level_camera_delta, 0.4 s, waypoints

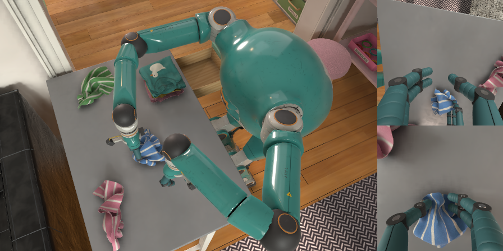R -177 1005 459, 2 100 -6, -40 6 91, 30, tips 0 -24 146, 12 23 147, -12 23 147. L -16 900 318, 1 100 1, -86 1 -51, 30, tips 0 24 145, 12 -23 147, -12 -23 147. Base. Camera 1740, 2 87 50, 100 -2 0

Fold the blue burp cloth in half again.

R499498500500500500501t500500500i500500500m500501500 L500500500500500500501t500500500i500499500m500499500
